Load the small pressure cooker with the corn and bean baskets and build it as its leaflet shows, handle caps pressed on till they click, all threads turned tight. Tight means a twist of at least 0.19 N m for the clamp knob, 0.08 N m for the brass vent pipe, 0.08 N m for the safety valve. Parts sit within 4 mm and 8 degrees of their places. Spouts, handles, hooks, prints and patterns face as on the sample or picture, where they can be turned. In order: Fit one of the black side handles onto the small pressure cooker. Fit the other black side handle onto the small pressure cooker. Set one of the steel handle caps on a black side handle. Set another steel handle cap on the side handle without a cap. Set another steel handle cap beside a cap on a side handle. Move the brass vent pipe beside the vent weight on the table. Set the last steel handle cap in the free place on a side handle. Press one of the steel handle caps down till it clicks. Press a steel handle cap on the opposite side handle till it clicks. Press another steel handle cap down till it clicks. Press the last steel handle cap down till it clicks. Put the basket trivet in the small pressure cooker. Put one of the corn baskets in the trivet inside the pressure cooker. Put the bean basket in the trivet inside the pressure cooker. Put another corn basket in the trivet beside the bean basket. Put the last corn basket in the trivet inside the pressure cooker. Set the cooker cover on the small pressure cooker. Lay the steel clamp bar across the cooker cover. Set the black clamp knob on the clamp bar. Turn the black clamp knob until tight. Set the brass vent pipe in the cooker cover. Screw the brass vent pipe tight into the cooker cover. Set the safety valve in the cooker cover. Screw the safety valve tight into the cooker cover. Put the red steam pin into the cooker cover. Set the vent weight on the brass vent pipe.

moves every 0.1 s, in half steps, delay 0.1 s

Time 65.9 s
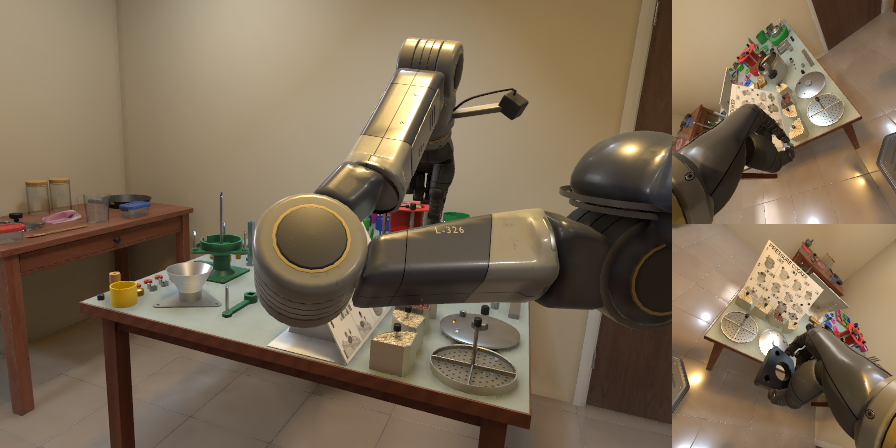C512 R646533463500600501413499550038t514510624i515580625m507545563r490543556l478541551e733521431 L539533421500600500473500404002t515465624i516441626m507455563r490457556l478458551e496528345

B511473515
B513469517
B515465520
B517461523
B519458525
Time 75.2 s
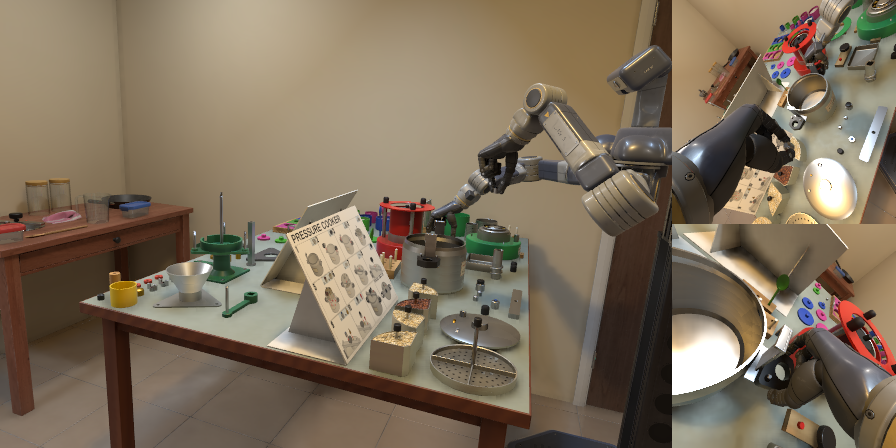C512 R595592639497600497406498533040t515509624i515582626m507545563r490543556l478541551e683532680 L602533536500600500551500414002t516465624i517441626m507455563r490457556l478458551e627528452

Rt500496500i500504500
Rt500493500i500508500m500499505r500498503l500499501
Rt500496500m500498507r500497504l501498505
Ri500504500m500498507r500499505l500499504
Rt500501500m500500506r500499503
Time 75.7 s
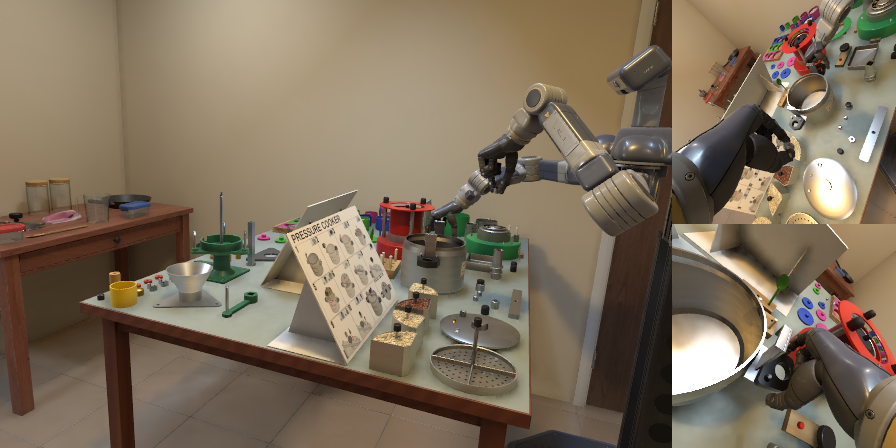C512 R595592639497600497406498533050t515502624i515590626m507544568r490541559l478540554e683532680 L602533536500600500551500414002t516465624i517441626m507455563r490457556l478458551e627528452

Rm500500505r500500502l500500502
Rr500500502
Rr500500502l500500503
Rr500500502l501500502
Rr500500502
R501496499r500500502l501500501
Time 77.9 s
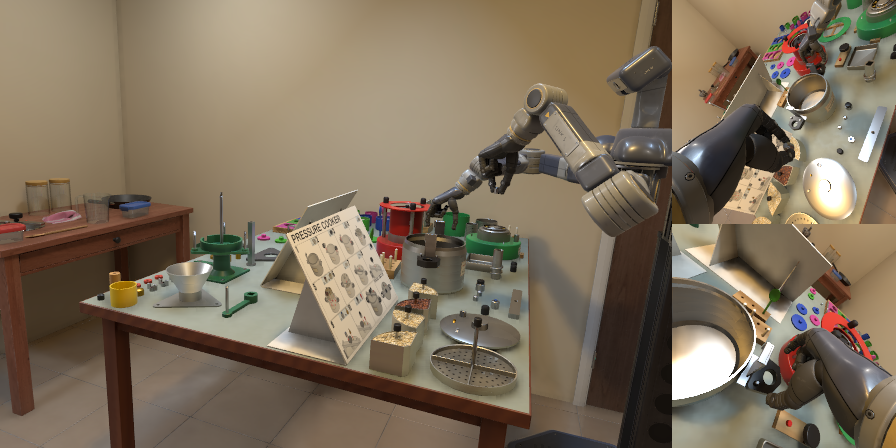C512 R595580639497600497406498533049t514503624i515590626m507543574r490540566l478539560e684525680 L602533536500600500551500414002t516465625i516441626m507455563r490457556l478458551e627528452

R492450463t500512500i500489500 L501476501
R487464443e454474478 L494482508
R486488428t500511500i500489500e438488467 L485496517500498500500
R495502414t500510500i500488500e437494463 L475522529500496500500
R509508405t500509500i500489500e437494458 L467546540500494500500
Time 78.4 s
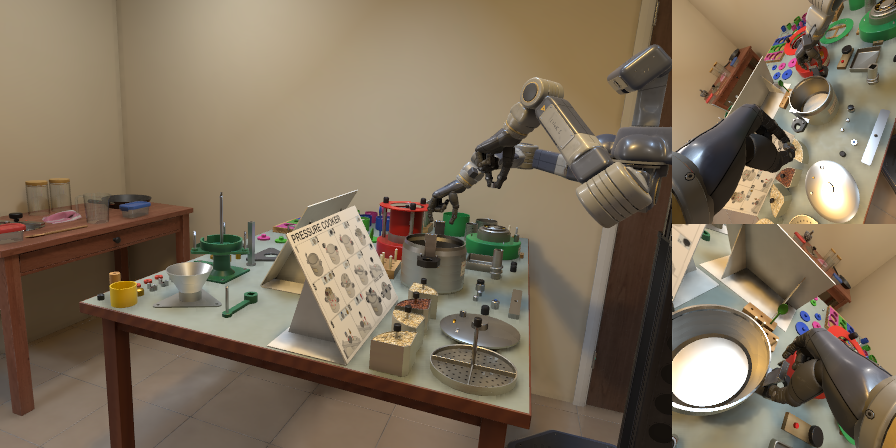C512 R592573622498600498406498533028t514517624i515576626m507543574r490540566l478539560e670520673 L599532540501600500552500415002t516465625i516441626m507455563r490457556l478458551e624525454

R530502407501500499500t500508500i500494500 L459560550500494500500
R549496412t501501499i501496499 L455568557501492501500
R563494415t501507498i501489497m500500498r500500498l501501498 L453572558500492503500e467522535
R566496418500498500500t501501500i500497500m499500500r500499500l501500500 L453570558500492503500e467520537
R563508421t501508499i501492499m500500499r500500499l500500499 L453572558501492501500e468522539
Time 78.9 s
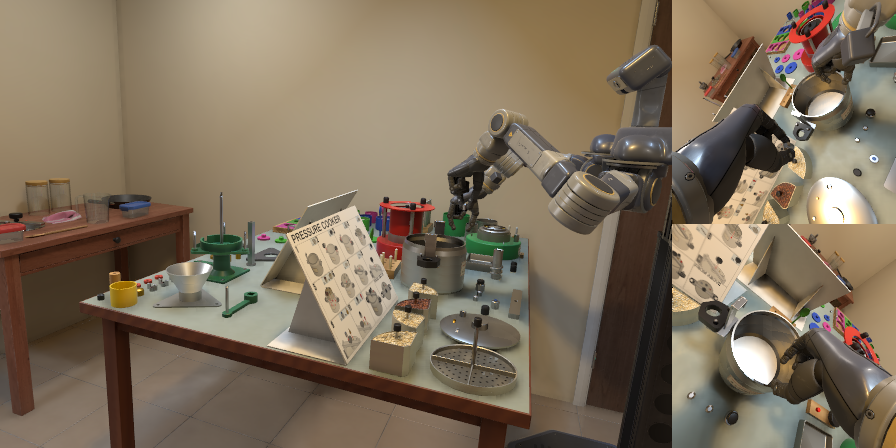C512 R603573599498600499406498533014t515525623i516564624m507543573r490540565l479539559e660518665 L587549553501600499557499418002t516465625i516441626m507455563r490457556l478458551e617529461

R558524428500500497500t501513497i502489497m500500497r500500497l500500498 L451572558501492501500
R547550442t500499501i500504501m500500501r500500501l500500501e459522454 L451572558501492501500
R533574460e468534464 L451570558501492501500
R519590479501498499500i498511502m500500502r500500502l500500502e478544474 L456564553500494503500
R509598492m500500501r500500501 L465556547500494503500
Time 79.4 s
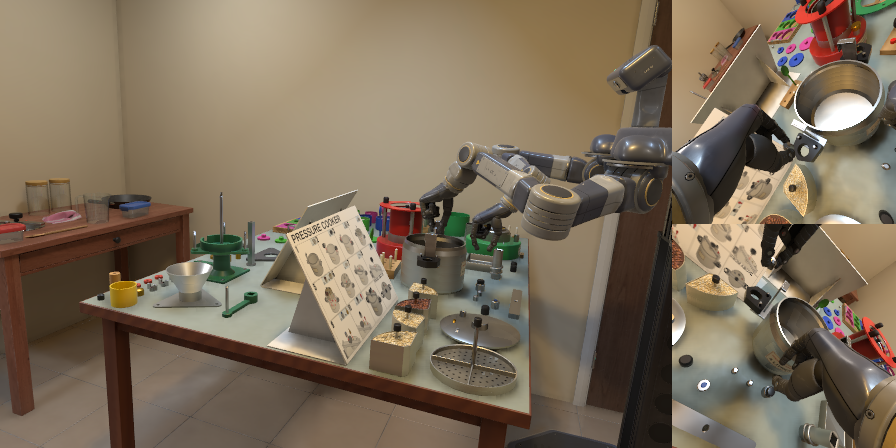C512 R615589583499600500405499533014t515527624i516567626m506543574r490540566l479539560e647524651 L572571570501600499563499422002t516465625i516441626m507455563r490457556l478458551e606538476

R504596499e495554491 L474548536
R503586500e497548491 L481542524501496501500
R501562501e499532493 L491534511
R503538500 L500528503
R503516500 L503514500
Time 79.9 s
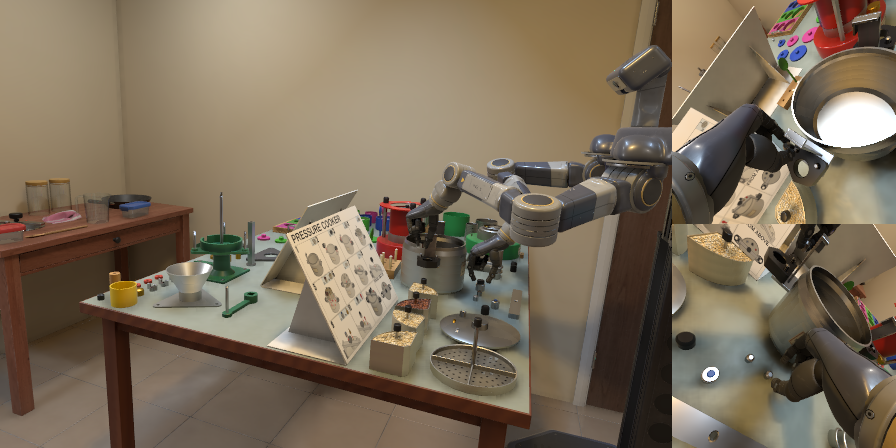C512 R615610583500600500405500532015t515526625i515568625m506543574r490540566l478539560e646536649 L567582576500600500565500424002t516465625i516441626m507455563r490457556l478458551e605543481

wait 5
L501498501
hold
hold
hold
L503504500
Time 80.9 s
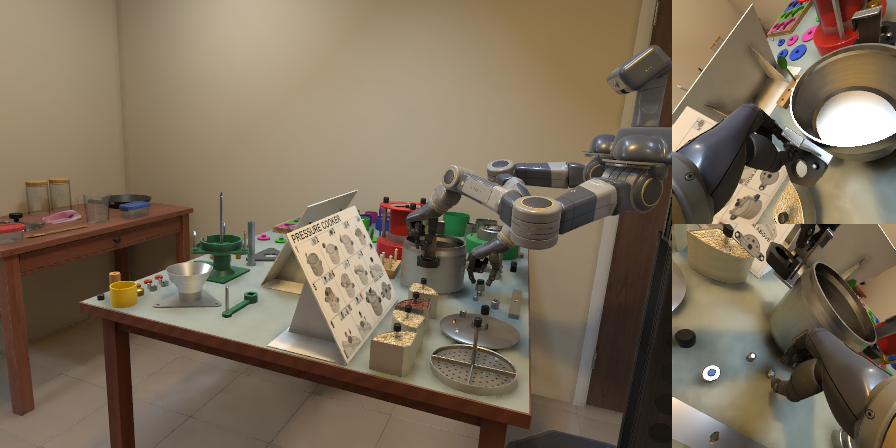C512 R615610583500600500405500532015t515526625i515568625m506543574r490540566l478539560e646536649 L567583576500600500565500424002t516465625i516441626m507455563r490457556l478458551e605543481

L501512499
L501514499
L501512499
L501512501
L501510501
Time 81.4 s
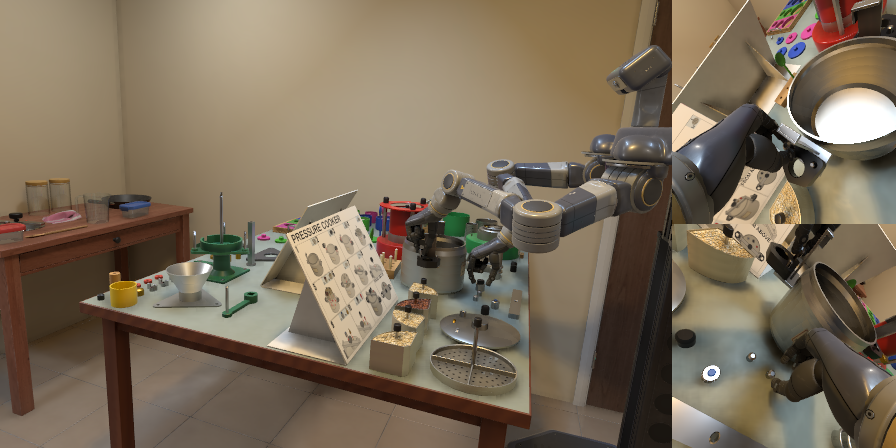C512 R615610583500600500405500532015t515526625i515568625m506543574r490540566l478539560e646536649 L566586575500600500565500424002t516465625i516441626m507455563r490457556l478458551e605545481

hold
hold
hold
Lt499493498i501507498
Lt500499500i500501500
Lt500502500i500498500
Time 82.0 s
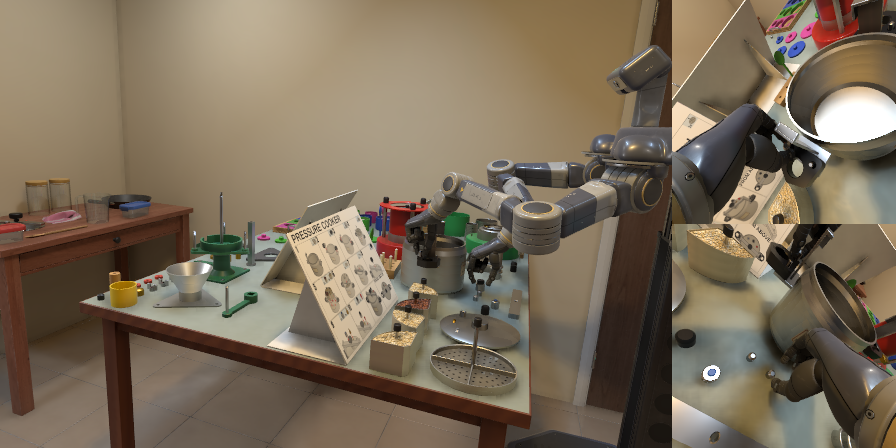C512 R615610583500600500405500532015t515526625i515568625m506543574r490540566l478539560e646536649 L566587575500600500565500424003t516466625i516441626m507455563r490457556l478458551e606546481

Lt500503500i499497500
Lt500503500i499496500
Lt500505499i499494499m500500502r500501502l500501501
Lt500503499i500496499m500503504r501503503l501502505
Li500498499m500501507r500501505l500501503
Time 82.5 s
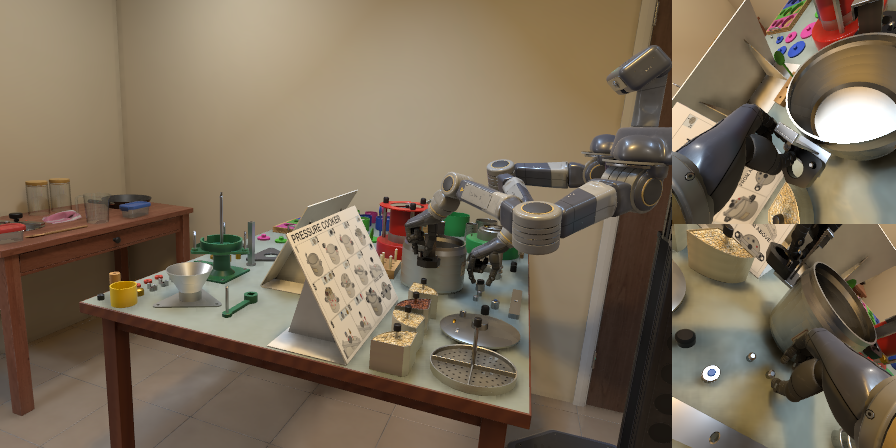C512 R615610583500600500405500532015t515526625i515568625m506543574r490540566l478539560e646536649 L566587575500600500565500424010t516471624i515436626m507456564r490458557l478459552e606546481

Lm500500504r500501503l501502505
Lt499500500i500501500m500500503r500499505l501501504
Lm500500502r500501505
Lr500501505
Lm500500502r500500502l500500502
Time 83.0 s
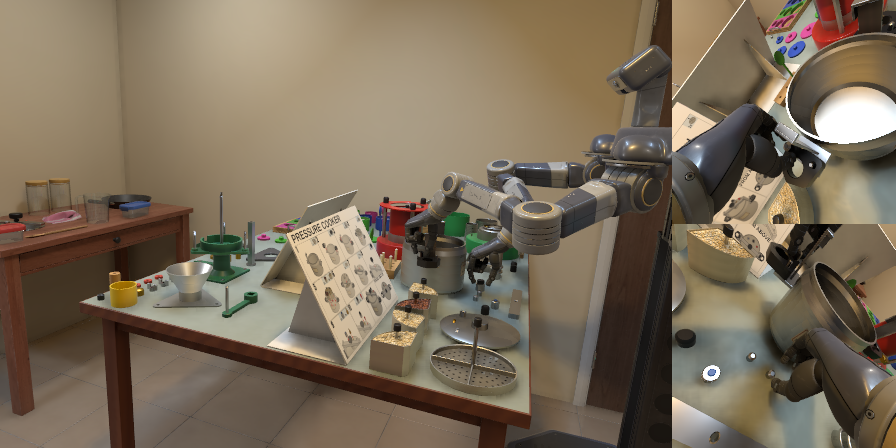C512 R615610583500600500405500532015t515526625i515568625m506543574r490540566l478539560e646536649 L566587575500600500565500424011t515472624i515435625m507457570r490459564l479461558e606546481

Lm500500502r500500501l500500501
Lm500500502
R501504501 L503492500m500500502
R501512501 L503480500m499500502
R503520500 L503472500
R503530500 L501468501m500499502e493478504
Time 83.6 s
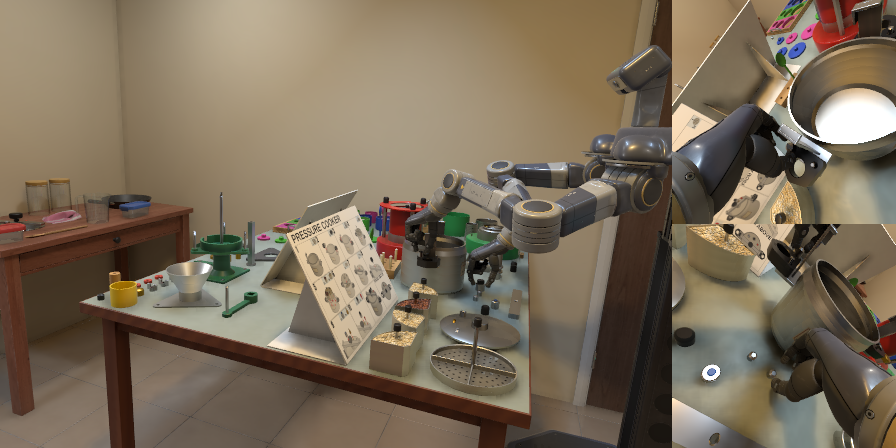C512 R615612583500600500405500532015t515526625i515568625m506543574r490540566l478539560e646537649 L566585575500600500565500424011t515472624i515435625m506458573r490460566l479461559e605545481

R501534501 L503476500m500499501
R501526501500500500500 L503488500
R503514500
R503504500
hold
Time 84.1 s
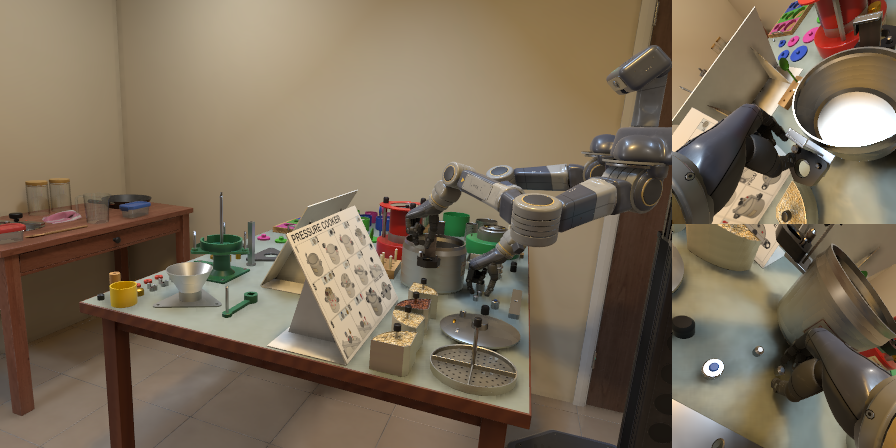C512 R615619583500600500405500532015t515526625i515568625m506543574r490540566l478539560e647541648 L566581575500600500565500424011t515472624i515435625m506457574r490460566l479461559e605542481

hold
Rt500507500i500497501
R500500500
Ri500496500
Rt500506500i500493500
Rt500505500i501493500
Rt500505500i501493500
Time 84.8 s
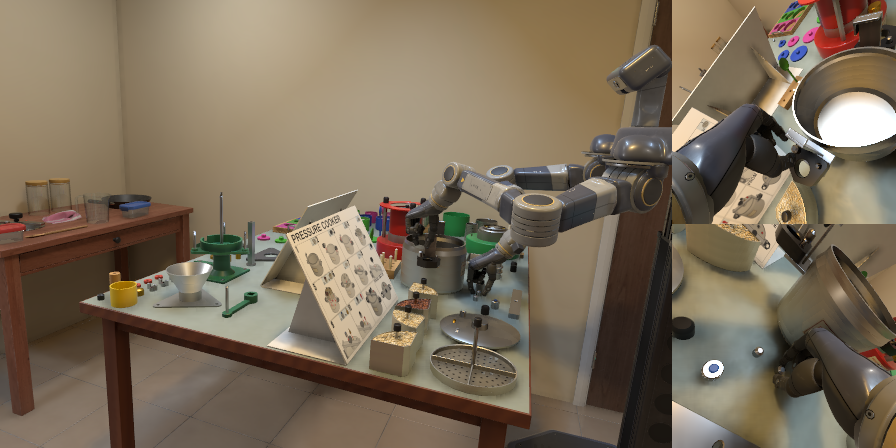C512 R615619583500600500405500532005t515533625i515564626m506543574r490540566l478539560e647541648 L566581575500600500565500424011t515472624i515435625m506457574r490460566l479461559e605542481

Rt500505499i501492499
Ri501493498
Rt501509497i502489496m500500498r500501498l501500498
Rt501514495i502485494m500500497r500500497
Rl501500497
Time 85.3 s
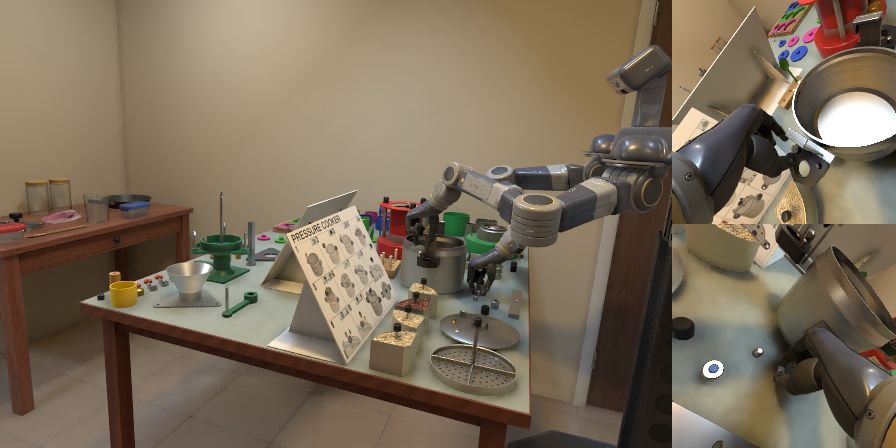C512 R615619583500600500405500532001t515535625i516560626m506543573r490540565l479539559e647541648 L566581575500600500565500424011t515472624i515435625m506457574r490460566l479461559e605542481

Rm500500497r500500497
R503500500i502486496m500500497r500500497l501500497
Rm500500497r500500497
hold
R503494500m500500497r500500497l500500498 Lt500503500i500497500
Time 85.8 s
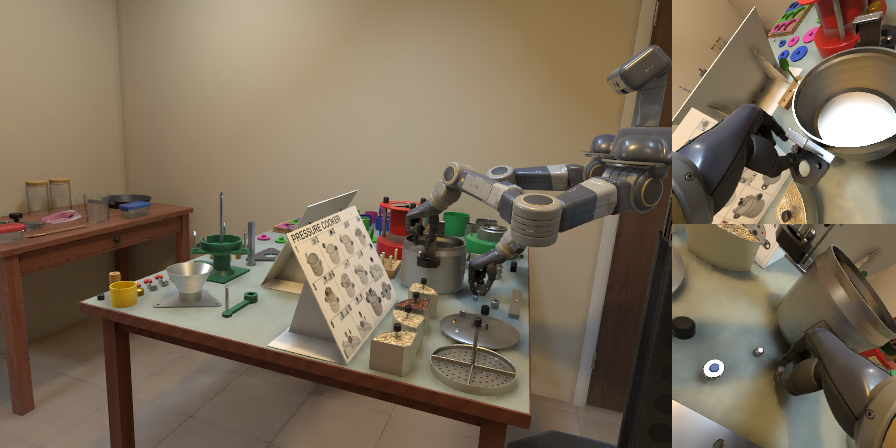C512 R615619583500600500405500532001t515536624i515560626m506544569r490540561l479539555e646541648 L566581575500600500565500424011t515472624i515435625m506457574r490460566l479461559e605542481

R503482500e497482503
R501458501500502500500e497472503
R500432500500506500500m500500497r500501498l500501498e497462506
R501412501500508500500e498454507
R503400500500508500500e500454506
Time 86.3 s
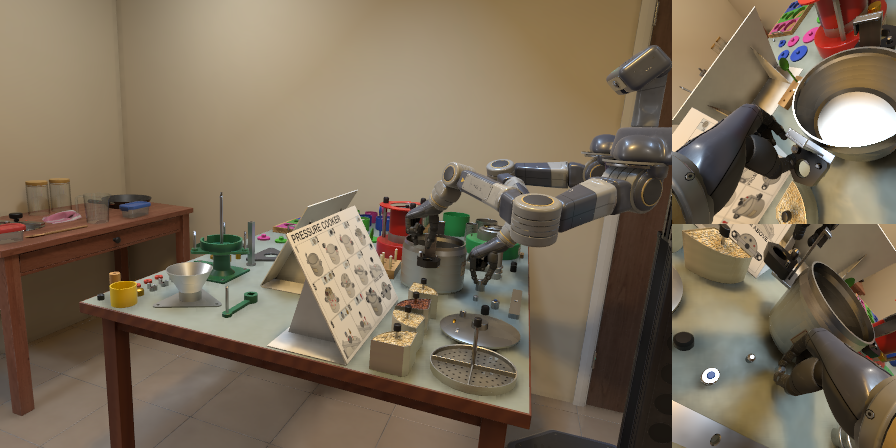C512 R615607583500600500406500535001t515536624i515560626m507544565r490540558l479540552e646536648 L566581575500600500565500424015t515475624i515432625m506457574r490460566l479461559e605542481

R503400500501508499500m500501498r499501499l500501499e498454504
R501406501501508499500e501454501 Le498498504
R504416510500508500500e507458507
R509428524500510500500t502513496r500502499l500501499e515462519
R515444544500510500500
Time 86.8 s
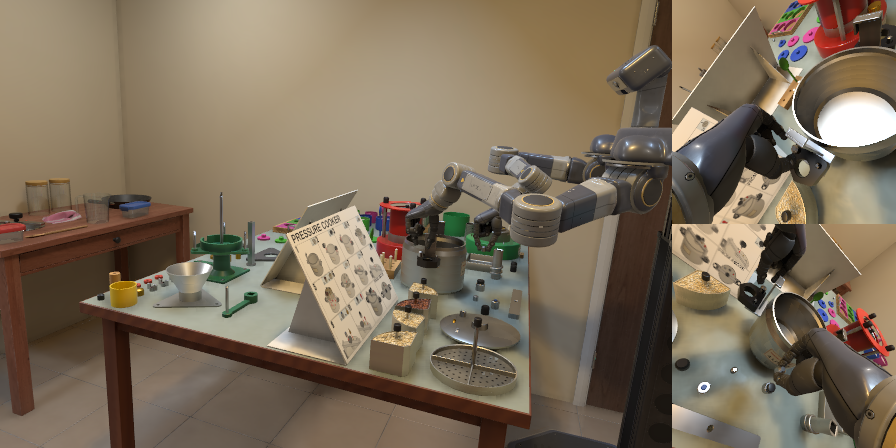C512 R616582584500600500409500542001t515536624i515560626m507545563r490541557l478541551e646523650 L566581575500600500565500424015t515474624i515432625m506457574r490460566l479461559e605542481

R520464564500508500500
R514476578500508500500
R501480588500510500500e566490569
R482482589500510500500e568490562 L501492501
R463480583500508500500e558492547 L503482500
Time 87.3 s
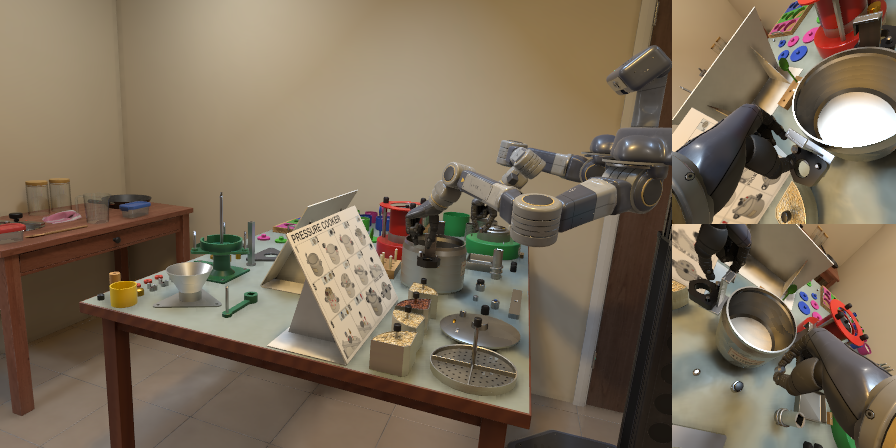C512 R617573604500600500414500550002t516536625i515560626m507545563r490543556l478542550e659518664 L566581575500600500565500424015t515475624i515432625m506457574r490460566l479461559e605542481

R450478578500508500500e547496535 L507464499
R446478577500510500500e535496522 L516442499
R450490572500510500500e525500515 L534436498
R456510567501510501500 L558446494
R465534553501510501500 L577470493
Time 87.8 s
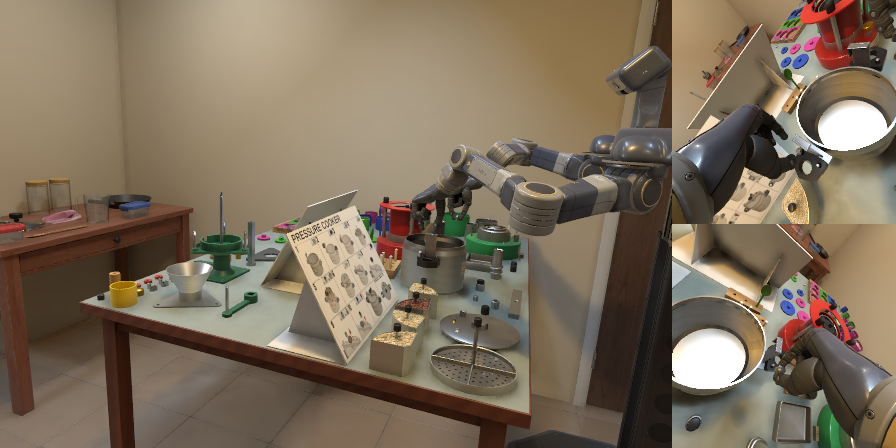C512 R602570627501600500419501559002t516536625i515560626m507545563r490543556l478542550e672517674 L574567575500600500565500424015t515475624i515432625m506457574r490460566l479461559e604535480

R478556532501510501500 L586496492e507490485
R490560515501508501500 L594512491
R498546504 L596522491
R501526499500502500500 L592536492
L582550493e503520500
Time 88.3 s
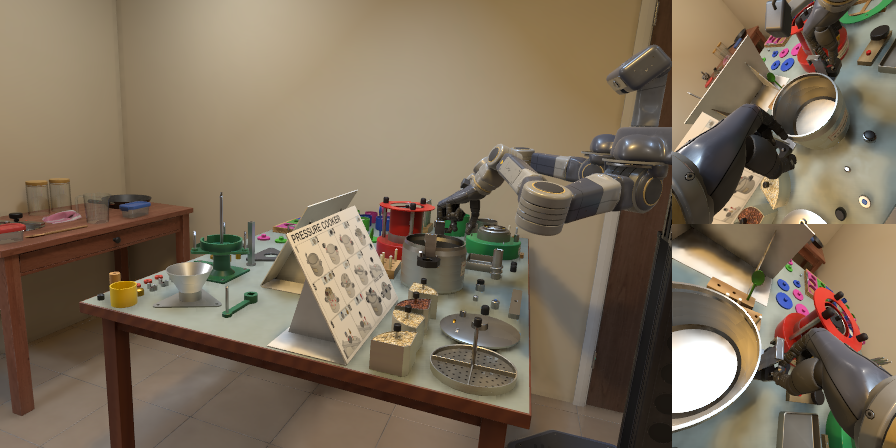C512 R598583632501600500422501563002t516536625i515560626m507545563r490543556l478542550e671524674 L599571573499600500565501424015t515475624i515432625m506457574r490460566l479461559e606537476

L567566494
L545580495
L526590498
L513596499e520552495
L504592499500498500500e520544495
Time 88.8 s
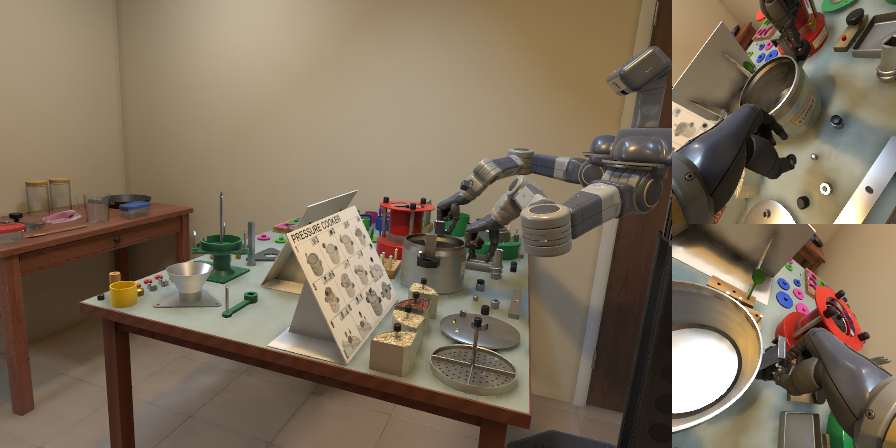C512 R598583632501600500423501563002t516536625i515560626m507545563r490543556l478542550e671525674 L609591572500600500565500424015t515475624i515432625m506457574r490460566l479461559e608546476

L501584499e521542496
R503500500 L501568499e518534496
L503544500
L503522500
hold
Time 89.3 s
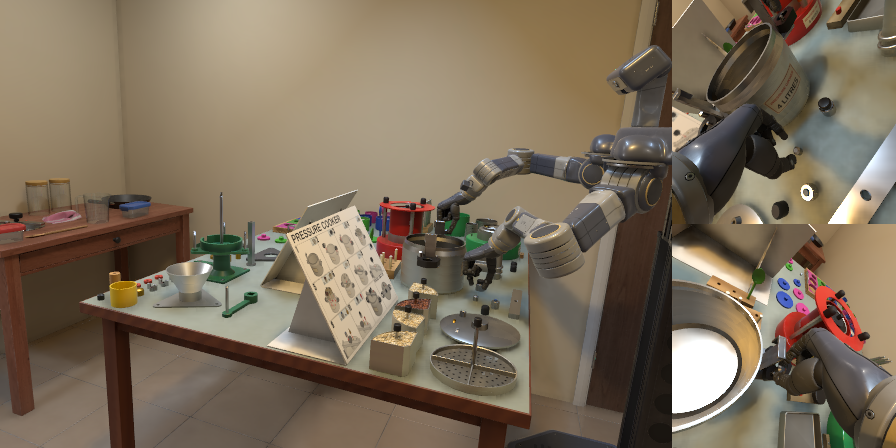C512 R598583632501600500423501563002t516536625i515560626m507545563r490543556l478542550e671525674 L610610572500600500566500425015t515475624i515432625m506457574r490460566l479461559e613556474

L501500499
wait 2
R503504497
R503512497
R504514499
R503512500
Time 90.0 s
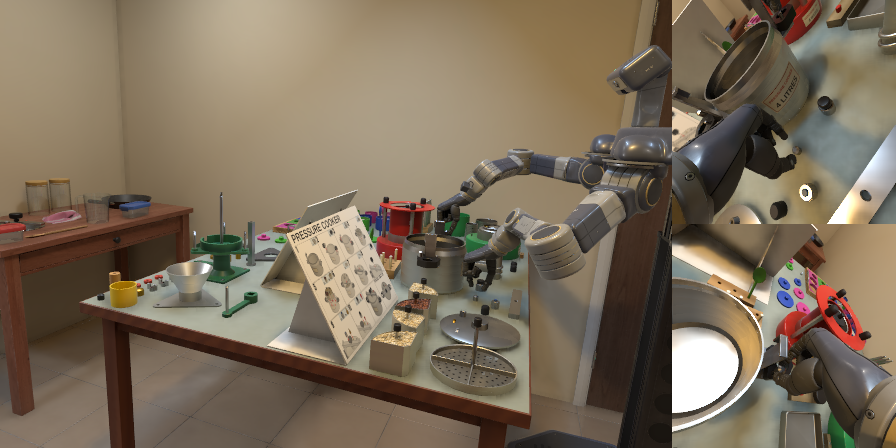C512 R599584632501600500423501563002t516536625i515560626m507545563r490543556l478542550e671526674 L610610572500600500566500425015t515475624i515432625m506457574r490460566l479461559e614557474

R503510500
R501508499e497502500
R501506499e499498499
hold
hold
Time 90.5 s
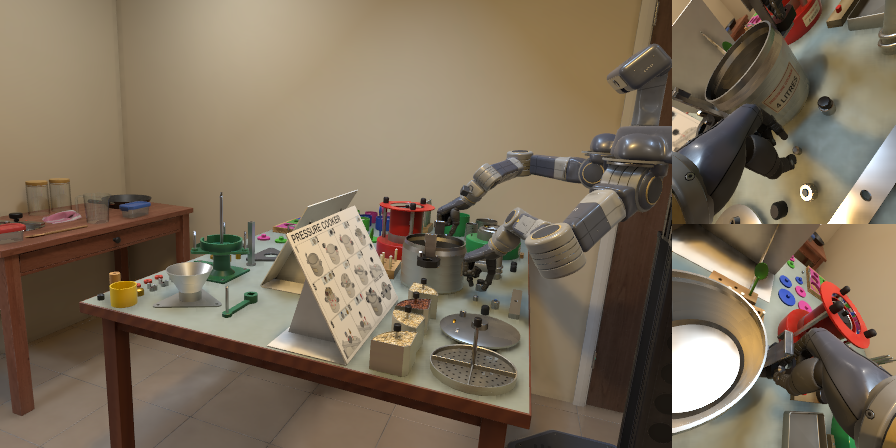C512 R599587632501600500423501563002t516536625i515560626m507545563r490543556l478542550e671526674 L610610572500600500566500425015t515475624i515432625m506457574r490460566l479461559e614557474

hold
Rt500510497i502489497
Rt500503499i501496499
Rt500499500i500501500
Rt500498500i499502500
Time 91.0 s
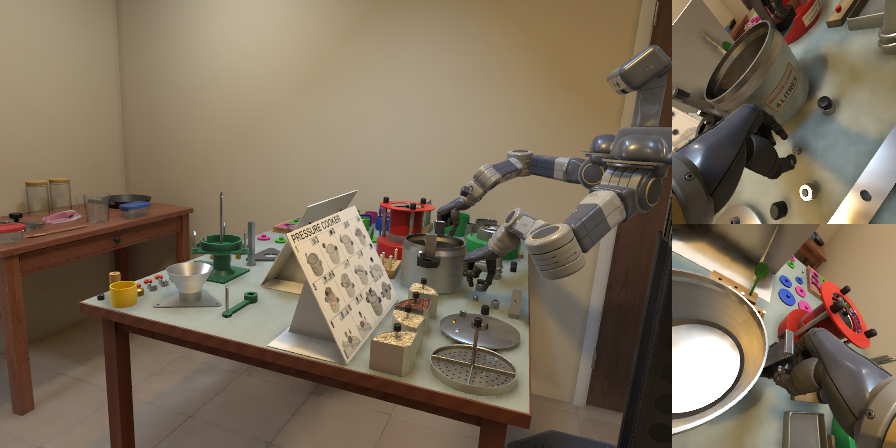C512 R599587632501600500422501563003t515535625i516560626m507545563r490543556l478542550e671526674 L610610572500600500566500425015t515475624i515432625m506457574r490460566l479461559e614557474

Rt500497500i499503500
Rt500496500i499504500
Rt500495500i500504499m500498503r500500503l500498504
Ri500502499m500499507r500499504l500499503
Rm500500506r500498507l501498506
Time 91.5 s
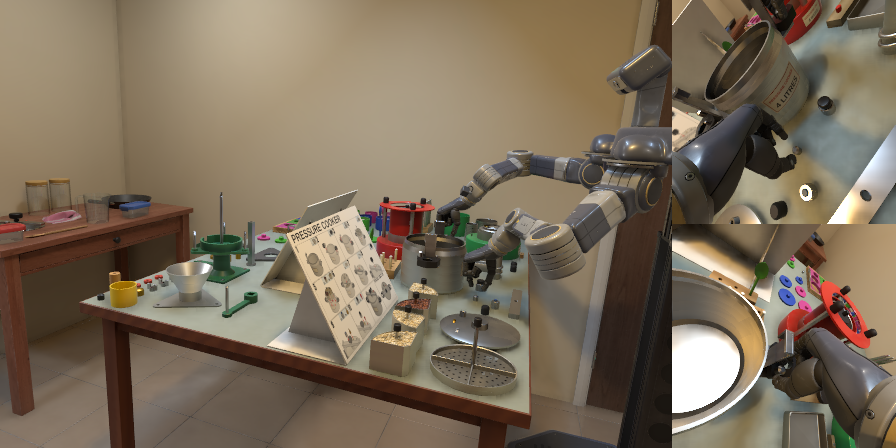C512 R599587632501600500423501563010t515530625i515565626m507544564r490543557l478541552e671526674 L610610572500600500566500425015t515475624i515432625m506457574r490460566l479461559e614557474

Rm500500504r500499504l501499503
Rm500500502r500501504l500500502
Rm500500502r500500502l500500502
Rm500500502r500500502
Rm499500502
Rm499500502r500499501l500500502
R503496500m500500502r500499501 L501500499
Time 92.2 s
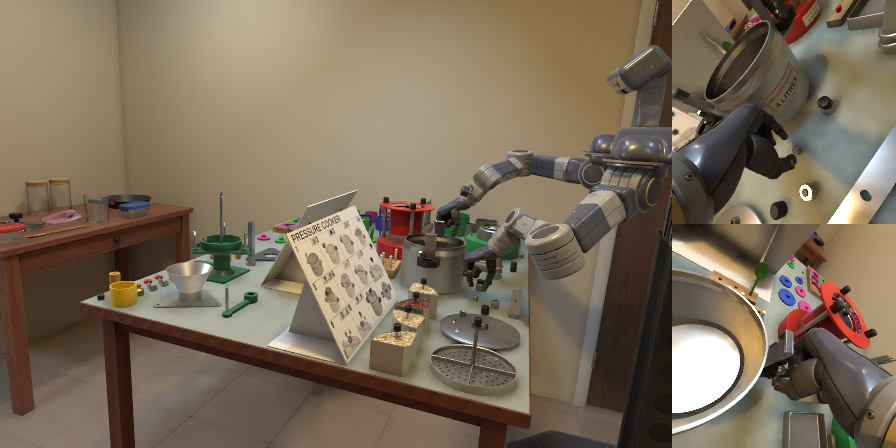C512 R599587632501600500423501563011t515528625i515565625m506543572r490541564l478539558e671526674 L610610572500600500566500425015t515475624i515432625m506457574r490460566l479461559e614557474

R503486500m500500502l501500501 L500508500
R501474499r500500501l501500501 L500516500
R501470499r500500501 L501526499
R501472499 L501534499
R503482500 L501532499
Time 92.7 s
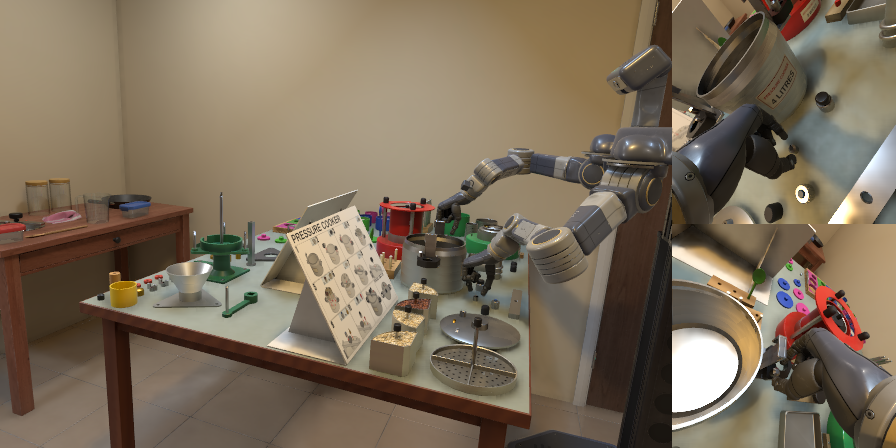C512 R599582632501600500422500563011t515528625i515565625m506543574r490541566l479539560e671525674 L609615572500600500566500425015t515475624i515432625m506457574r490460566l479461559e615559474

L500522500
hold
hold
hold
L504500499t501496500i500504500
Lt500496500
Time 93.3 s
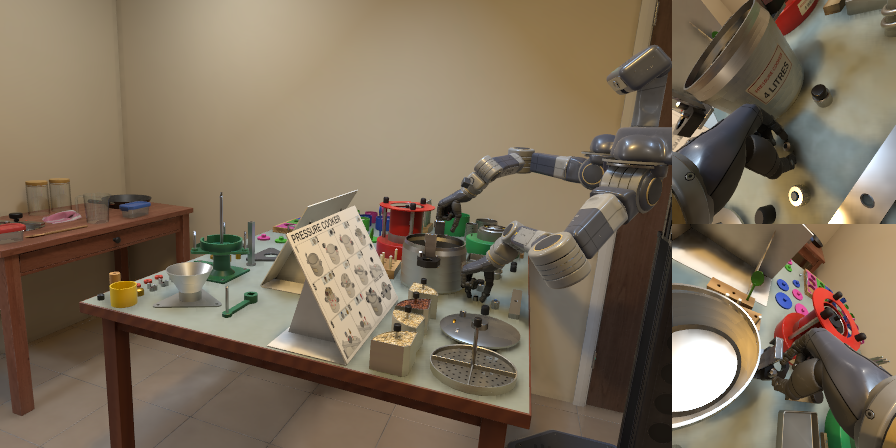C512 R599581632501600500423501563011t515528625i515565625m506543574r490540566l479539560e671524674 L609619572500600500566500425015t515474624i515432625m506457574r490460566l479461559e616561474

Li500505500
Lt500497500i500505500
Lt500497500i500505500
Li500506500
Lt500497501i501506500
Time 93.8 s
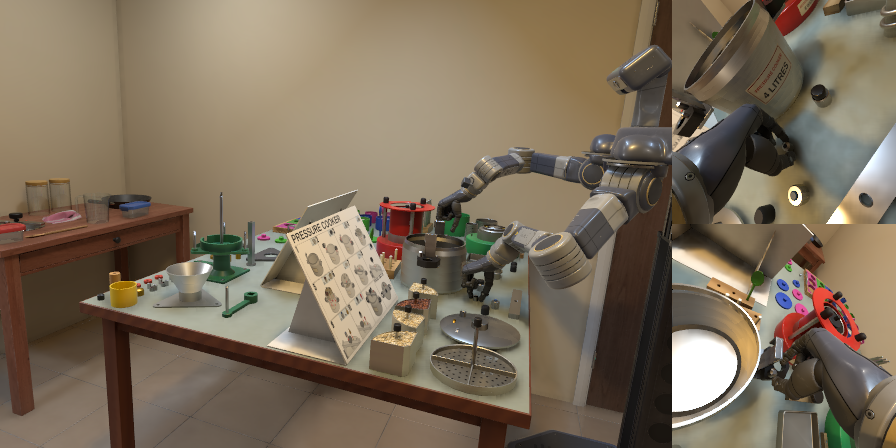C512 R599581632501600500423501563011t515528625i515565625m506543574r490540566l479539560e671524674 L609619572500600500566500425007t515469624i515438626m506457574r490460566l479461559e616561474

Lt500497501i501506500
Lt500501500
Lt500496498i501507497
Lt501490496i502511495m500500497r500500497l500500498
Lt502485495i502512495l501500497
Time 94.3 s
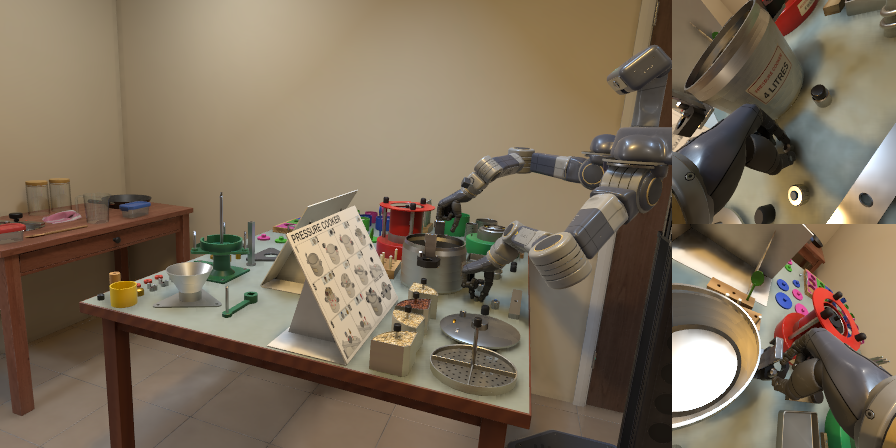C512 R599581632501600500423501563011t515528625i515565625m506543574r490540566l479539560e671524674 L609619572500600500566500425004t515469624i516443625m506456574r490460565l479461559e616561474

Lt501488497i501509497m500500497r500500497
Lt501493499i501505499m500500497r500500497l501499497
Lt501495499i501504499m500500497r500500497
Lm500500497l500500498
Lm500500497r500499498l500499498
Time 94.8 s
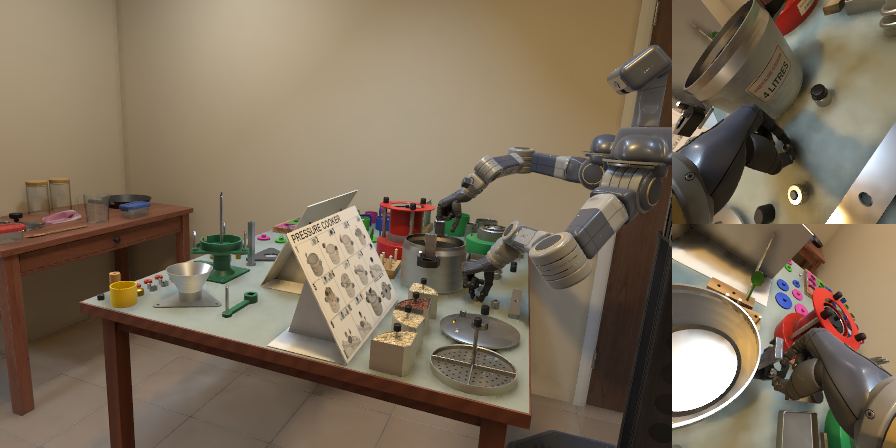C512 R599581632501600500423501563011t515528625i515565625m506543574r490540566l479539560e671524674 L609619572500600500566500425004t515468624i516443626m506456569r490460561l479460555e616561474

Lm500500497
hold
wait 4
R501486499 L503486500
R503472500e503480500 L503468500500496500500
R506460500500496500500 L501442499500488500500e483484511
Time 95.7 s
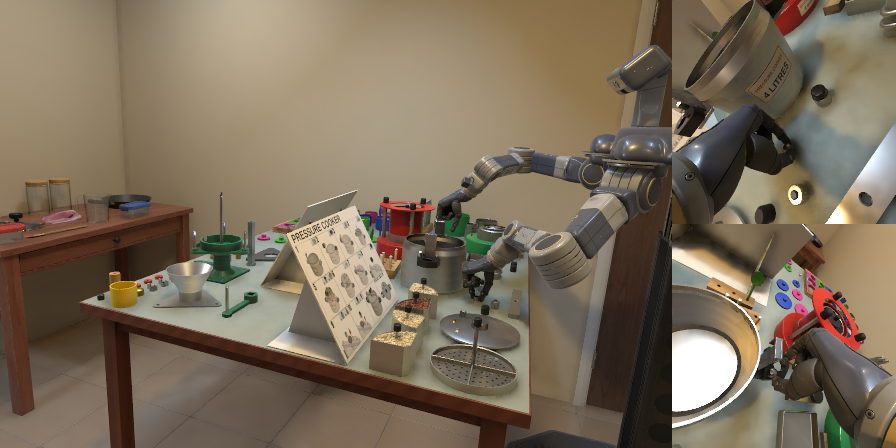C512 R599579632501600500422500563011t515528625i515565625m506543574r490540566l479539560e672522674 L610617572500600500566500425004t515468624i517443626m506456566r490459559l479459553e616561474

R508452503500490500500 L501418499500478500500e475480523
R522458512499484501500 L501402501500474500500e469478538
R538470522499478501500 L501394501499472501500t501493498i500506498r499499499e462478547
R554474534500472500500 L493394501499468501500t501491498i500507498m500499499l500500499e459470556
R568472543500468500500 L479398501500466500500t502490497i501508497m500499498r500499498e461460554
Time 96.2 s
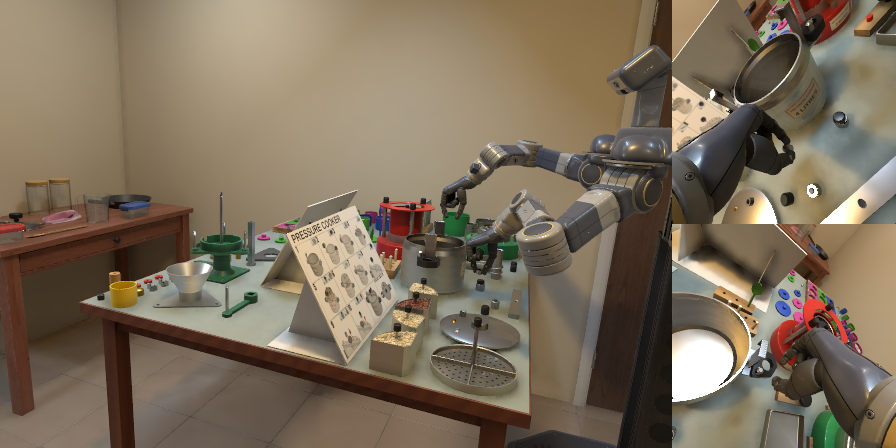C512 R603569634500600500416500554011t515528625i515565625m506543574r490540566l479539560e680518678 L609595572500600500580500440004t515468624i516443626m506456566r490459559l479459553e609556481

R574472546500466500500 L456408500500466500500t502489497i502510497r500499498l500499498e466456546
R575472544500466500500 L436422500499466499500t502489496i502512496m500500498r500499498e474456536
R575472544500466500500 L421442498499468499500t501488496e483462522
R575470547500464500500 L414460497500470500500t501492497i501508497r500499499e490472513
R575470547500464500500 L417484497500468503500t500496499i500505498e493486513
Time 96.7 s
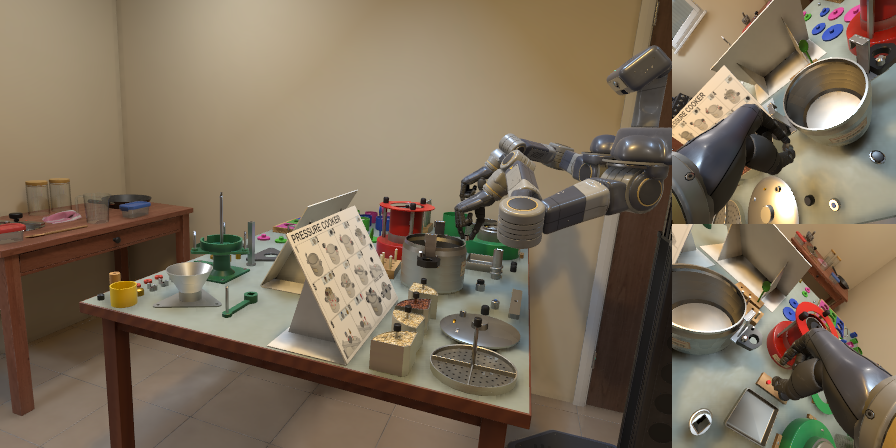C512 R623562647500600500403500524011t515528625i515565625m506543574r490540566l479539560e714520685 L595572572501600500595499468003t516466624i516443626m506455563r490457557l478458551e601545491

R577472546500466500500 L425510497500466503500m500500501r500500501l501501501e495498515
R575472544500464500500 L446540499500468500500t500494498i501506498e498512516
R574472546501464499500 L469562499500472500500t500492498i501507498
R571474543501466499500 L487556498500482503500t500491497i501508497r500500499
R564476538499468499500 L497536497t500493498i501507498m500500499l500499499
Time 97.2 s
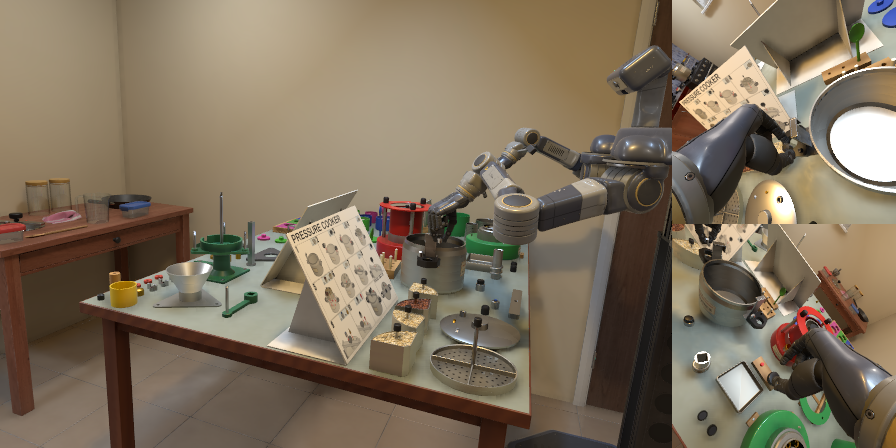C512 R643554660499600500400499491011t515528625i515565625m506543574r490540566l479539560e741531679 L578578572501600500600499498003t516467624i516442625m506455564r490457557l479459552e600546495

R549482528499476499500 L503516497501498501500t501494498i501506498
R531490518500486497500 L503504497t501496499i501505499m500500501
R514494506 L500500497500500500500r500500501l500501501
R503498500501498499500 Lt500496499
Lm500500501r500501502l500501502
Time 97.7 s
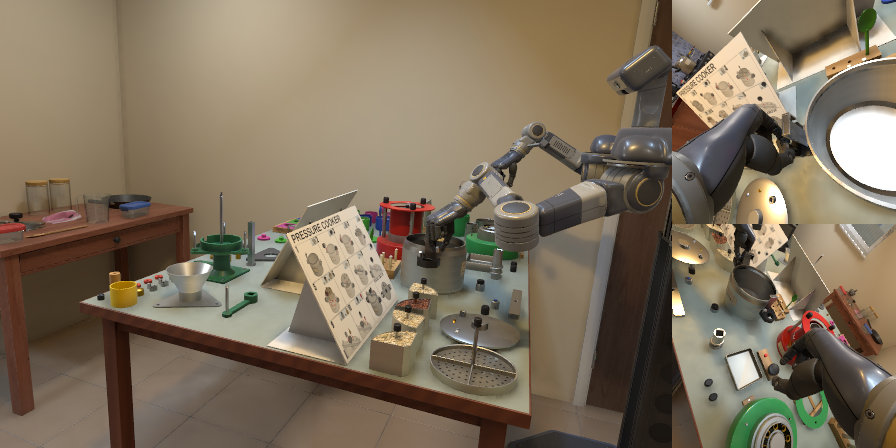C512 R655550667499600499404499473011t515528625i515565625m506543574r490540566l479539560e747536675 L577583572500600500600500501004t516467624i516442626m506455564r490457557l478458551e601549495

hold
hold
hold
R502498496
R500498494 L502500496
hold
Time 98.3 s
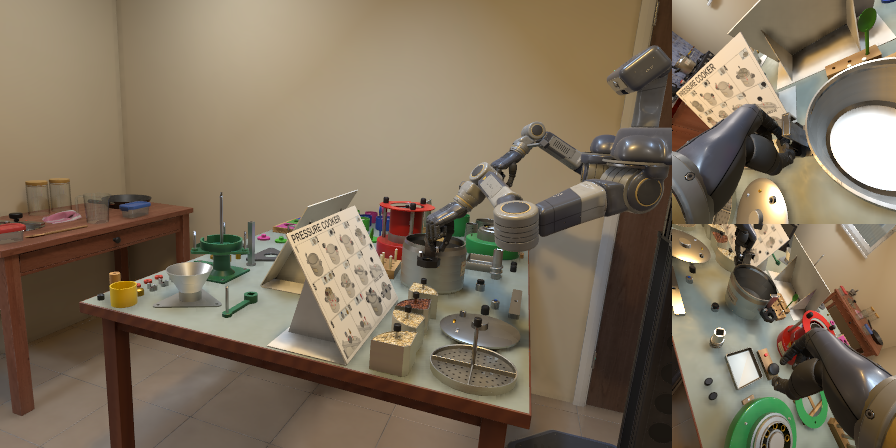C512 R655550668500600500404500472011t515528625i515565625m506543574r490540566l479539560e746535675 L577583572500600500600500501004t516467624i516442626m506455565r490458559l478459553e601549495

hold
hold
L501504499500500506500
L503510500501500513500
L504514499500500511500
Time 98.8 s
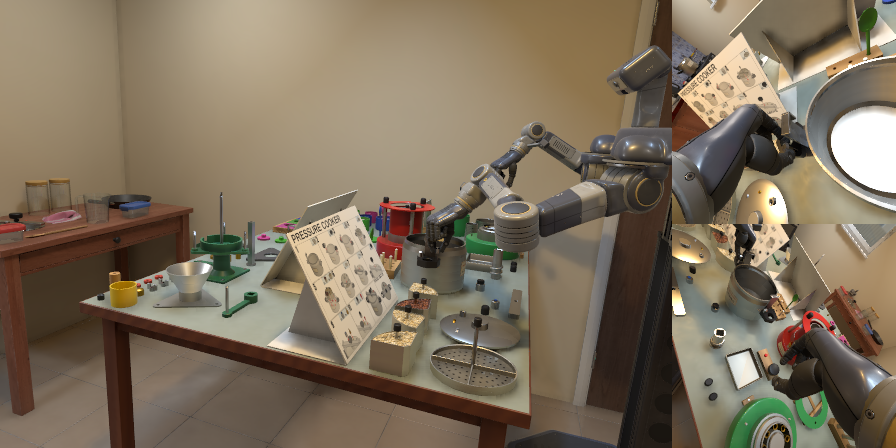C512 R654550667500600500404500472011t515528625i515565625m506543574r490540566l479539560e746535676 L577584572497600500600503501004t516467624i516442626m506455565r490458559l478459553e601549495

L503514497500500508500
L501512499
L501510499
L501506499
hold
